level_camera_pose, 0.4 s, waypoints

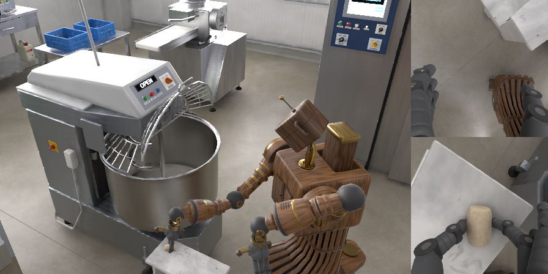R -210 1568 1372, -19 98 -2, -11 0 99, 31, tips 0 -26 144, 23 90 139, 0 23 146, -23 87 141. L 191 1289 1019, 0 100 0, -24 0 97, 126, tips 0 76 145, 23 -74 147, 0 -74 147, -23 -74 147. Camera 2087, -1 54 84, 100 1 0
R448892593481598498489500599031t500500500i500500500m500500500r500500500 L548822505500600500476500597126t500500500i500500500m500500500r500500500

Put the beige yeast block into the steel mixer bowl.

R448882593475595484482512598016t500513496i500491505m500481494r500502498
